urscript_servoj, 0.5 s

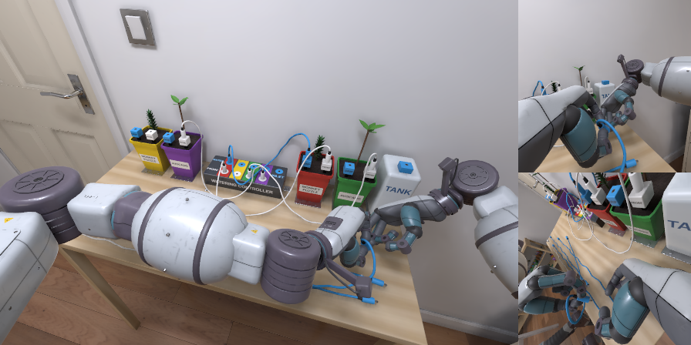R joints 100 47 -56 77 121 -102 27, 704 -226 93, -86 38 -33, 50 59 -63, 13, tips 24 34 133, 26 82 135, 9 54 92. L joints 119 29 -90 124 21 -64 109, 686 -185 114, 24 -56 -79, -93 10 -36, 0, tips 24 -46 133, 27 -74 134, 9 -56 78. Torso joints 285. Base. Camera 334 -27 578, 74 18 -65, 25 -97 2
servoj([1.7526, 0.8145, -0.9751, 1.3519, 2.1045, -1.7742, 0.4759]) # right
rq_move(226) # right
set_thumb([0.024, 0.034, 0.133]) # right
set_index([0.026, 0.082, 0.135]) # right
set_middle([0.009, 0.054, 0.092]) # right
servoj([2.0687, 0.5058, -1.5653, 2.1585, 0.3614, -1.1115, 1.9033]) # left
rq_move(255) # left
set_thumb([0.024, -0.046, 0.133]) # left
set_index([0.027, -0.074, 0.134]) # left
set_middle([0.009, -0.056, 0.078]) # left
set_torso([0.285])
set_base([0.000, 0.000, 0.0000])

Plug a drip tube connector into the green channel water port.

servoj([1.7487, 0.8515, -0.9594, 1.3698, 2.1182, -1.7962, 0.4704]) # right
rq_move(227) # right
set_index([0.026, 0.083, 0.135]) # right
set_middle([0.009, 0.054, 0.093]) # right
set_thumb([0.026, -0.055, 0.128]) # left
set_index([0.028, -0.067, 0.131]) # left
set_base([0.000, 0.000, -0.0003])
